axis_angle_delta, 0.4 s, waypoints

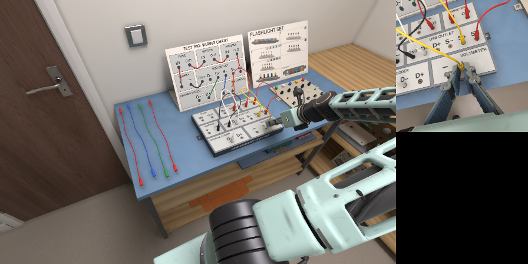R 392 -420 89, 60 0 -80, 0 -100 0, 11. Base. Camera -9 103 683, 61 -27 -75, -41 -91 0

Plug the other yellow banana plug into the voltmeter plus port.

position: 0.0 0.0 -1.5; rotation: -0.02 1.00 0.00 0.7; gripper: 0.0
base: 0.0 0.0 0.0
